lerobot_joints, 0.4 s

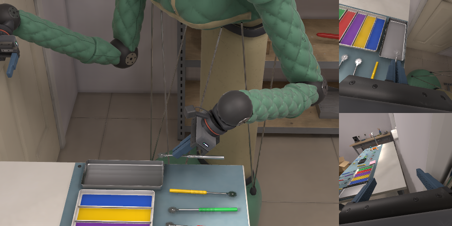R joints 9 0 -2 120 48 -71 144, 732 -70 1028, 61 73 -30, 76 -65 -2, 110. L joints -26 11 31 138 58 -89 135, 422 396 892, 52 -44 -73, -65 -76 0, 4. Torso joints 783. Camera 1073 1250 1859, -47 -64 -61, -80 60 -1
{"right_j1.pos": 9.0, "right_j2.pos": 0.4, "right_j3.pos": -2.5, "right_j4.pos": 120.2, "right_j5.pos": 48.3, "right_j6.pos": -71.4, "right_j7.pos": 144.4, "right_grip.pos": 100, "left_j1.pos": -26.0, "left_j2.pos": 11.3, "left_j3.pos": 31.4, "left_j4.pos": 137.6, "left_j5.pos": 58.3, "left_j6.pos": -88.5, "left_j7.pos": 134.7, "left_grip.pos": 3, "t1.pos": 783.5}

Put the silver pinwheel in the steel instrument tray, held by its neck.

{"right_j1.pos": 8.9, "right_j2.pos": 0.4, "right_j3.pos": -2.5, "right_j4.pos": 120.4, "right_j5.pos": 48.3, "right_j6.pos": -71.5, "right_j7.pos": 144.4, "right_grip.pos": 100, "left_j1.pos": -17.5, "left_j2.pos": 10.7, "left_j3.pos": 21.3, "left_j4.pos": 135.2, "left_j5.pos": 48.9, "left_j6.pos": -88.9, "left_j7.pos": 140.7, "left_grip.pos": 0, "t1.pos": 783.4}
